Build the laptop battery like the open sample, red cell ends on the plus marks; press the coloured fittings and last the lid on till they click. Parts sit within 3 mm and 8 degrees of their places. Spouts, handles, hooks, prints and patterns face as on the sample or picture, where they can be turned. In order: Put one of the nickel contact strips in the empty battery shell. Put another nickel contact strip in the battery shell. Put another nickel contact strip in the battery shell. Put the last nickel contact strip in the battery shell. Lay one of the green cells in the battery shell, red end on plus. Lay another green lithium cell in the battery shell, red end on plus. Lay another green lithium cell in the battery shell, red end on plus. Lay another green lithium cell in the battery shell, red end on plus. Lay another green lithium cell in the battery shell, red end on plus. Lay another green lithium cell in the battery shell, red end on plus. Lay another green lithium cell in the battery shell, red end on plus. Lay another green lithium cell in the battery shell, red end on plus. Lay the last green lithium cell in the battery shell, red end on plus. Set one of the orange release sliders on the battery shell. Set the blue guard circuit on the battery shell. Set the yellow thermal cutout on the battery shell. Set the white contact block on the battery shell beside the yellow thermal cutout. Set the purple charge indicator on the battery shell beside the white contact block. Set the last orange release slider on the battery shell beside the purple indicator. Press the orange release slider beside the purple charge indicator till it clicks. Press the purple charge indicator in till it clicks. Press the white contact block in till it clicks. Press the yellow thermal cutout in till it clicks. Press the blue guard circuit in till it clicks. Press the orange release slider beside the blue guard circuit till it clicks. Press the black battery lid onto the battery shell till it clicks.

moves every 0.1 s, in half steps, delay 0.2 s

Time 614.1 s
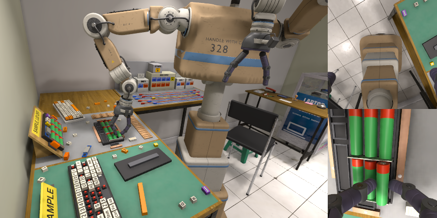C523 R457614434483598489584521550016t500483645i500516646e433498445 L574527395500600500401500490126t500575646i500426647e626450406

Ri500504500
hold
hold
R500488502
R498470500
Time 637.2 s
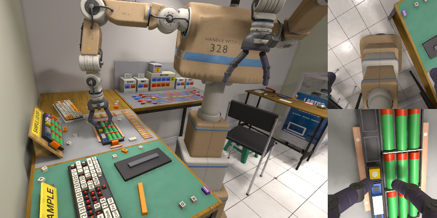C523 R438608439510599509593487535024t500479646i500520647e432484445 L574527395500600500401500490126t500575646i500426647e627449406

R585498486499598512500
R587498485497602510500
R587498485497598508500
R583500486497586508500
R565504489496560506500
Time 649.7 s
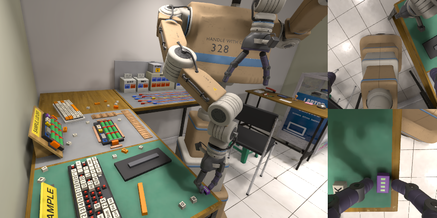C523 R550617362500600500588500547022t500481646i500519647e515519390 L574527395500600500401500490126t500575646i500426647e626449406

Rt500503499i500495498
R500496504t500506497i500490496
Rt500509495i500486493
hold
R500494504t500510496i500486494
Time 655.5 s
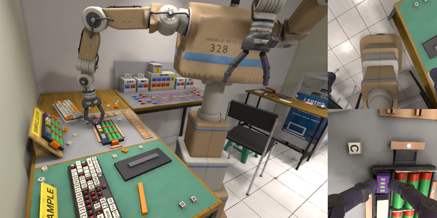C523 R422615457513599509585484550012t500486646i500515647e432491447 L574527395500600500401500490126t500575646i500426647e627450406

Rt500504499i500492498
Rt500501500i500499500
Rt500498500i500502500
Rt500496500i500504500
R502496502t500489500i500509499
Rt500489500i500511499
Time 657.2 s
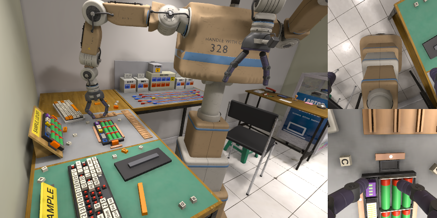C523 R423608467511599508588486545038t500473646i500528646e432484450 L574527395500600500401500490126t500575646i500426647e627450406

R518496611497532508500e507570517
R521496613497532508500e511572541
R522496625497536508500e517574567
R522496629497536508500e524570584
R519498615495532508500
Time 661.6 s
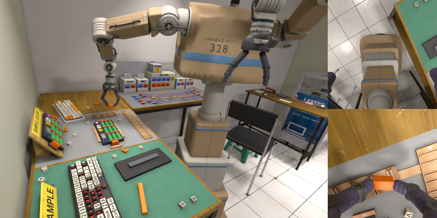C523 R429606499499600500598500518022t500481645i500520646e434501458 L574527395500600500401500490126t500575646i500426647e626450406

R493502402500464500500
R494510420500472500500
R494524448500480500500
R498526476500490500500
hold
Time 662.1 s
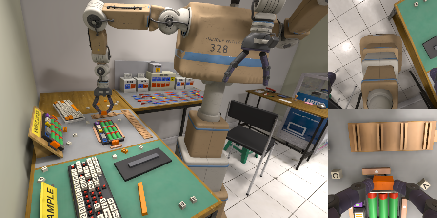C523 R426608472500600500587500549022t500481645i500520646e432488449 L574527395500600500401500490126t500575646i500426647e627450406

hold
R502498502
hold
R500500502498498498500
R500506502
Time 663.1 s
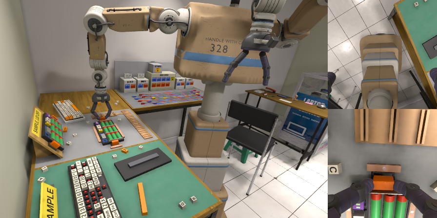C523 R425614470501600500585499553022t500481645i500520646e432492450 L574527395500600500401500490126t500575646i500426647e627450406

hold
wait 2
Rt500513495i500480493
Rt500500501i500499500
R502496502t500498500i500502500
Rt500497500i500502500
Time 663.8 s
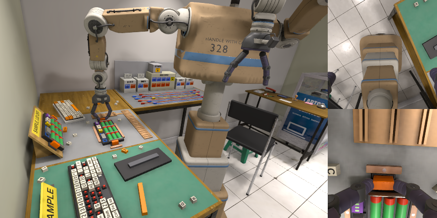C523 R425615470501600500585499553023t500481645i500521646e432493450 L574527395500600500401500490126t500575646i500426647e627450406

hold
hold
R502492502500506500500
R502484502500516500500t500499500
R502482502500530500500t500498500i500501500
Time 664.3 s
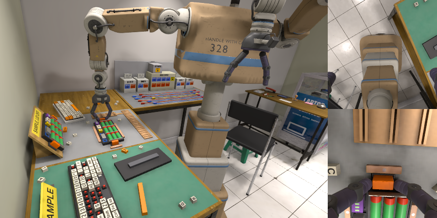C523 R425615470501600500585499553029t500478646i500523646e432493450 L574527395500600500401500490126t500575646i500426647e627450406

R502484502500548502500
R502486502500558502500
R504486504500554502500t500499500
R502488504500538500500
R502492502500518500500
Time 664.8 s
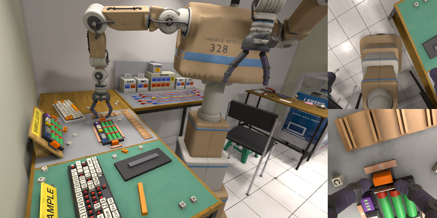C523 R425612470500600500598500518031t500476646i500524646e432490449 L574527395500600500401500490126t500575646i500426647e627450406

hold
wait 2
Rt500505500i500495500
hold
Rt500505500i500495500
Rt500505500i500495500
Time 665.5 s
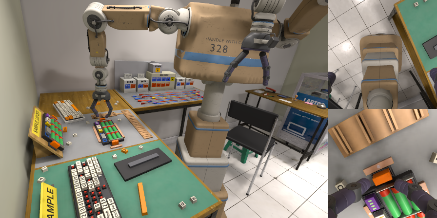C523 R426611470500600500600500505030t500476646i500523646e432489449 L574527395500600500401500490126t500575646i500426647e627450406

Rt500505500i500495500
Rt500505500i500495500
Rt500505500i500495500
Rt500505500i500495500
Rt500505500i500495500
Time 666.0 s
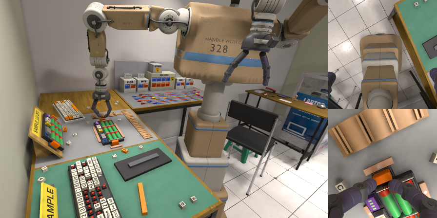C523 R426611470500600500600500505014t500485646i500515647e432489449 L574527395500600500401500490126t500575646i500426647e627450406

Rt500505500i500495500
Rt500505500i500495500
Rt500504500i500495500
R502504502t500501499i500497499
R502516504t500505498i500492497
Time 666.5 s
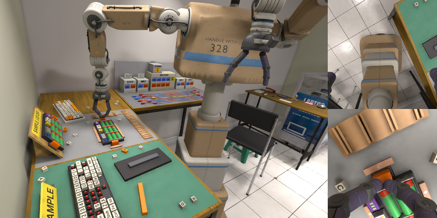C523 R426611470500600500600500506000t500493646i500508647e432489449 L574527395500600500401500490126t500575646i500426647e627450406

R502522504t500504498i500494497
R502520502t500504499
R502520502t500506498i500490496
R502522502t500509497i500486495
R504514502
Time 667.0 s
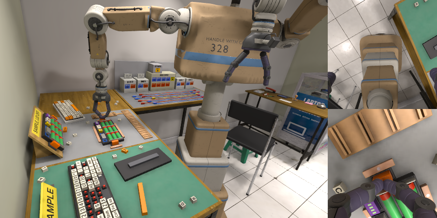C523 R425613470499600500600501506000t500494645i500507646e432491450 L575527395500600500401500490126t500575646i500426647e626450406

R504498502
R504488496
R501482484
R498480468t500508496
R492486450
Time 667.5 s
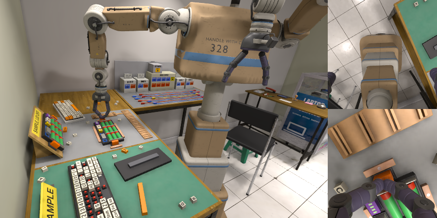C523 R425612470500600500600500506000t500495646i500507647e432490449 L574527395500600500401500490126t500575646i500426647e626450406

R490496449
R491506461
R494508478
R499502492
Rt500503499i500495498
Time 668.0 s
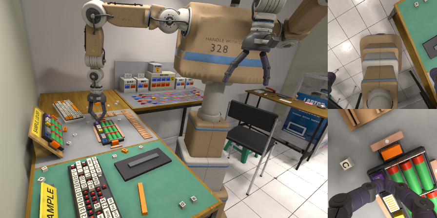C523 R423611459500600500600500505000t500495646i500507647e432486448 L574527395500600500401500490126t500575646i500426647e627450406

Rt500502499
Ri500495498
R502504502t500502498i500495498
R502514504
R502518504i500496498
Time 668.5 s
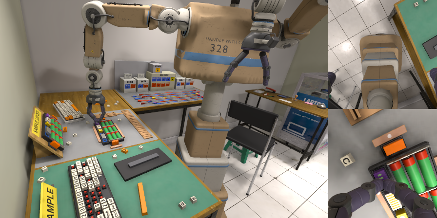C523 R422611457500600500600500505000t500494646i500507647e432486448 L574527395500600500401500490126t500575646i500426647e627450406

R502520504t500504498i500494497
R502522504t500508497i500489495
Rt500509497i500487495
R504512504
R504496504
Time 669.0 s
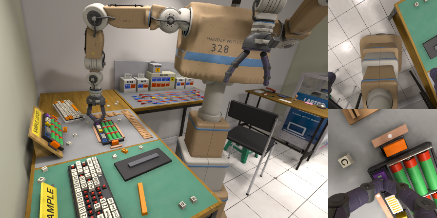C523 R422613457499600500600501506000t500494644i500507645e432489448 L575527395500600500401500490126t500575646i500426647e626450406

R512486493
R520478474i500487495
R529480462
R531494458t500509496
R522504466i500487494
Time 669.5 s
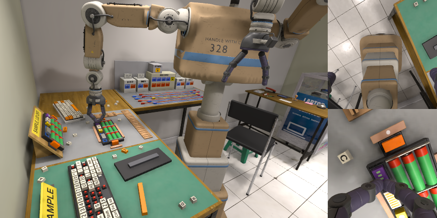C523 R424612455500600500600500505000t500495645i500506646e432485447 L574527395500600500401500490126t500575646i500426647e626450406

R511502483
hold
Rt500505498i500491496
Rt500502499i500496498
hold
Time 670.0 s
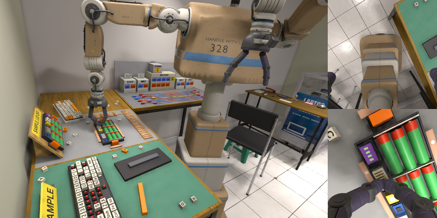C523 R428611448500600500600500505000t500495645i500506646e432485447 L574527395500600500401500490126t500575646i500426647e626450406

R502500502
R500508504i500496498
R500518504
R502520504t500502498
R504522504t500503499i500493498
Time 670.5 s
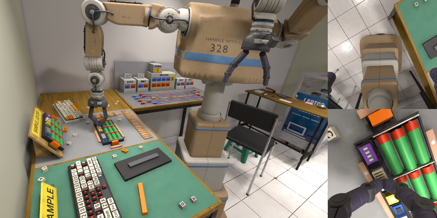C523 R428612448500600500600500506000t500494646i500507646e432486447 L574527395500600500401500490126t500575646i500426647e627450406

R502522502t500507497i500489496
R502518502t500508497i500487495
R502504502
R506490500t500508498
R513480485i500487495
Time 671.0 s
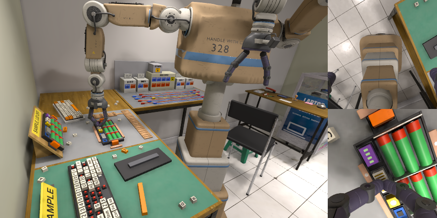C523 R428613448499600500600501506000t500495644i500507645e432487447 L575527395500600500401500490126t500575646i500426647e626450406

R522476470t500509497
R527486464
R525500464
R514504479
hold
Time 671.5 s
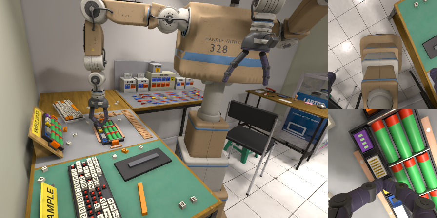C523 R431611443500600500600500506000t500495646i500507646e432484446 L574527395500600500401500490126t500575646i500426647e627450406

hold
Rt500502499i500495498
hold
Ri500495498
R502504502t500502498
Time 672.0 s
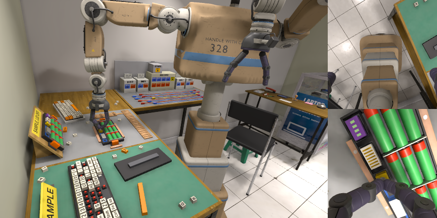C523 R433611440500600500600500505000t500495646i500507646e432485446 L574527395500600500401500490126t500575646i500426647e627449406

R502514504i500496498
R502520504
R502518504t500504499i500494498
R502520504t500507498i500489496
Rt500508497i500487495
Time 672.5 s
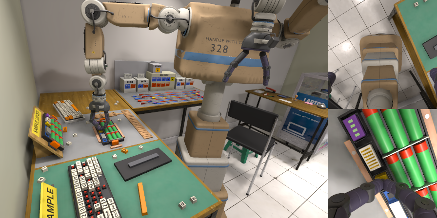C523 R433613440500600500600500506000t500494645i500507646e432487446 L575527395500600500401500490126t500575646i500426647e627449406

R504512504t500508497
R504498504
R508486497t500508497i500487495
R515478487i500487495
R526476468
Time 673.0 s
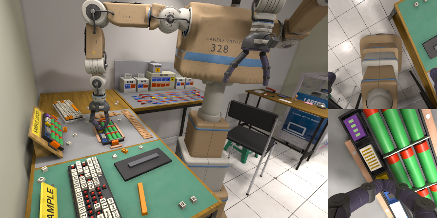C523 R433613440500600500600500506000t500495645i500506645e432487446 L574527395500600500401500490126t500575646i500426647e626450406

R534486449
R534498447
R527506460i500487494
R514506477
R507502491t500506498i500491496
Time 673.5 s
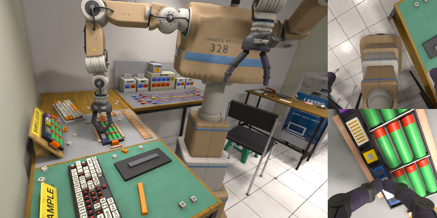C523 R439610430500600500600500506000t500494645i500506646e432486445 L575527395500600500401500490126t500575646i500426647e627450406

Rt500502499i500496498
hold
hold
R502508504
R504518504i500496499
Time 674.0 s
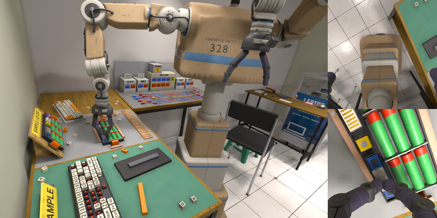C523 R441612427500600500600500505000t500494646i500507646e432488444 L574527395500600500401500490126t500575646i500426647e627449406

R502520504
R502520504t500504499i500494498
Rt500507497i500489495
R502518502t500509497i500487495
R502504504
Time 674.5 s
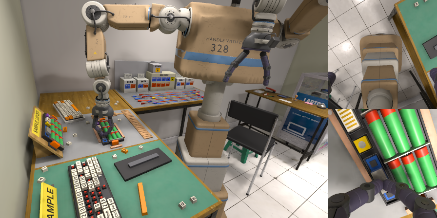C523 R441613427499600500600501505000t500494645i500507646e432490444 L575527395500600500401500490126t500575646i500426647e626449406

R506490502
R518482495i500487495
R535476485
R556482474
R570490465t500509496
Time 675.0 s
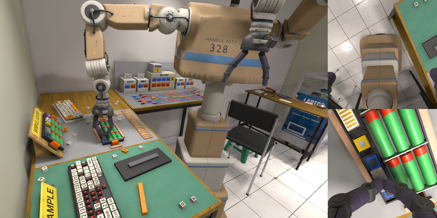C523 R442612426500600500600500506000t500495645i500506646e432489444 L574527395500600500401500490126t500575646i500426647e626450406

R560500469
R543506479
R523504488
Rt500502499i500495498
Ri500496498
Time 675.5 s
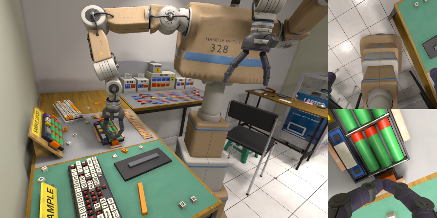C523 R456611419500600500600500506000t500495646i500506646e433495441 L574527395500600500401500490126t500575646i500426647e626450406

hold
R502498504
R502508504
R502518504
R500518504i500496498
R502520504t500505498i500491497
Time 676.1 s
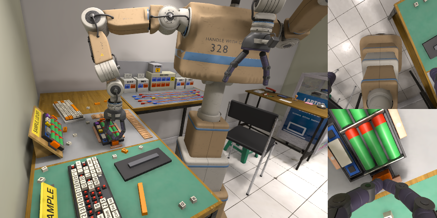C523 R457612418500600500600500506000t500494646i500507646e434496441 L574527395500600500401500490126t500575646i500426647e627449406

R502520504t500508497i500487495
R502518504
R502506504i500487495
R502490504
R502478502t500508497i500486495
